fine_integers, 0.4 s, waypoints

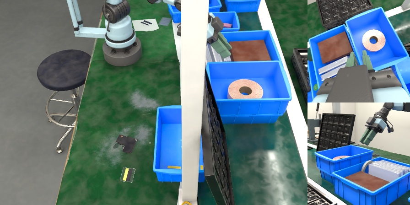R 173 411 190, 4 63 -77, 100 -4 1, 24. Camera 1104 389 927, -67 -17 -73, -18 98 -6
17305,41108,19050,-18695,-17962,-6829,2370

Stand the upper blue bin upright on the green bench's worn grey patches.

16614,42855,18704,-16515,-20230,-7945,2370
